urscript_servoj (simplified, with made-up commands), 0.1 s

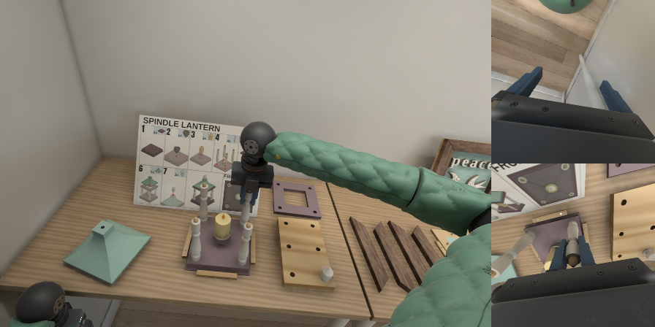R joints 87 67 -90 124 -93 88 -114, 628 -336 1003, 1 0 -100, -16 -99 0, 21. L joints -15 0 -12 130 -3 -115 10, 429 150 677, 0 0 -100, 0 100 0, 110. Torso joints 692. Camera 108 -199 1528, 79 -17 -59, -13 -98 12
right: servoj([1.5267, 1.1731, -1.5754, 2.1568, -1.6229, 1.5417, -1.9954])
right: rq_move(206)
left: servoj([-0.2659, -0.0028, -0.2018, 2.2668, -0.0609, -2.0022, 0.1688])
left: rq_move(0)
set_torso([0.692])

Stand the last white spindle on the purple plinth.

right: servoj([1.5209, 1.1715, -1.5784, 2.1538, -1.6280, 1.5398, -1.9964])
right: rq_move(255)
